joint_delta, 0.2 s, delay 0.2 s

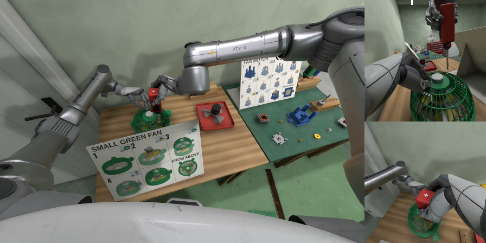R joints 89 35 -87 107 -134 38 -68, 523 158 300, -17 60 -78, 96 28 0, 35, tips 14 24 134, 26 75 135, 7 76 135, -11 74 131. L joints 36 38 -19 64 112 -90 -55, 602 243 133, -38 -50 -77, -33 86 -39, 0, tips 18 -44 134, 25 -55 135, 7 -54 135, -10 -59 131. Torso joints 883. Base. Head 5 56. Camera 123 6 730, 56 5 -83, 8 -100 0

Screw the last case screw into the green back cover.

R510360572438438731652485t505541485i496478493m499488495r500494499 L503492491480493496500500t500496499i499503499m500500500r499503500 T499 B500500500 E500500
